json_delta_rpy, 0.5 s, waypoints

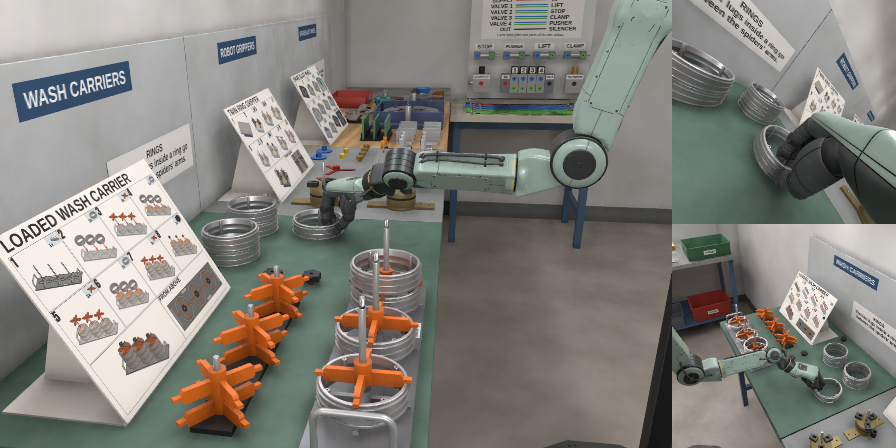R 679 -157 33, 25 -22 -94, 72 -60 33, 2, tips 20 47 147, 30 68 150, 7 69 150, -13 49 72. Base. Camera 449 1183 543, 16 -92 -35, -99 -16 -2

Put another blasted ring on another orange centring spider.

{"arm": {"position": {"x": -13.9, "y": 34.3, "z": 66.0}, "rotation": {"roll": -0.1, "pitch": -0.4, "yaw": 2.1}, "grip": 0.00, "thumb": {"thumb_x": 2.7, "thumb_y": 21.2, "thumb_z": -8.6}, "index": {"index_x": -2.5, "index_y": -14.4, "index_z": -5.7}, "middle": {"middle_x": -0.4, "middle_y": -11.6, "middle_z": -6.0}, "ring": {"ring_x": 0.0, "ring_y": 1.0, "ring_z": -3.2}}, "base": {"forward": -0.1, "left": 0.0, "turn_left": 0.0}}
